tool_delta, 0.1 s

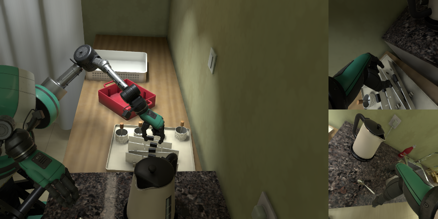R -239 650 529, 0 100 0, 96 0 -29, 96, tips 15 -12 123, 21 106 124, 4 106 125, -13 107 122, -28 104 102. L 19 795 932, 1 100 1, -97 1 23, 27, tips 15 -18 124, 15 -76 125, 6 -44 75, -10 -40 66, -21 -39 60. Base. Camera 960, 5 56 82, 100 -8 0

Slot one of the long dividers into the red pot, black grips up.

R500500500 L497503521500500500499t500500500i501501500m500500500r500501500l500500500 B500500500
